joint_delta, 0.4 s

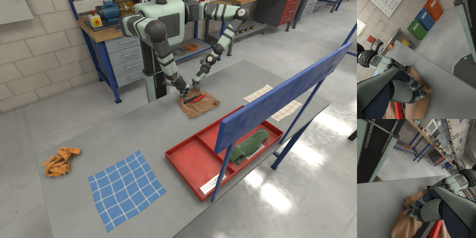R joints 106 1 15 110 -20 -11 -108, 318 -35 23, -2 -1 -100, -42 91 0, 0, tips 12 33 105, 18 41 105, 4 40 106, -11 39 103. L joints 96 38 35 125 8 8 -116, 297 90 27, -1 1 -100, 2 100 1, 0, tips 13 -32 105, 18 -43 106, 7 -43 106, -11 -38 102. Torso joints 837. Base. Camera 1082 -582 770, -58 39 -72, 57 82 -1

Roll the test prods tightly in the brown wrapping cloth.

R513505503498499472514500t504531484i498481490m500490494r500500500 L523501504496515464528500t503468484i497518491m497510494r500500500 B500500500
